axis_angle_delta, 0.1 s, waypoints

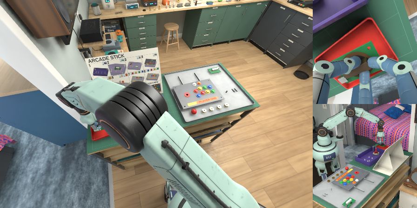R 273 562 73, -1 0 -100, -80 60 0, 14, tips 0 -16 145, 12 7 145, -13 7 146. Base. Camera 43 220 673, 56 7 -83, 13 -99 0

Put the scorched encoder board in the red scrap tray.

position: -0.4 0.5 -0.8; rotation: 0.00 0.00 1.00 5.0; gripper: 0.0; thumb: 0.0 0.8 -0.3; index: -0.4 -0.3 -0.2; middle: 0.8 -0.8 -0.5
